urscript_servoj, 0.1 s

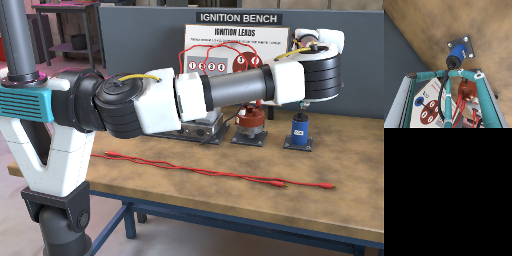R joints 112 69 -114 85 105 -53 -118, 706 -491 166, 50 25 -83, -60 79 -13, 11, tips 0 -14 198, 7 3 196, -12 8 198. Torso joints 367. Base. Camera -615 -610 699, 84 34 -43, 36 -93 -4
servoj([1.9572, 1.1998, -1.9847, 1.4869, 1.8358, -0.9225, -2.0546])
rq_move(239)
set_thumb([0.000, -0.014, 0.198])
set_index([0.007, 0.003, 0.196])
set_middle([-0.012, 0.008, 0.198])
set_torso([0.367])
set_base([0.000, 0.000, 0.0000])

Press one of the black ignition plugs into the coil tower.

servoj([1.9680, 1.1655, -1.9908, 1.4547, 1.8398, -0.9762, -1.9542])
rq_move(255)
set_thumb([-0.001, -0.005, 0.195])
set_index([0.006, 0.001, 0.196])
set_middle([-0.003, -0.004, 0.193])
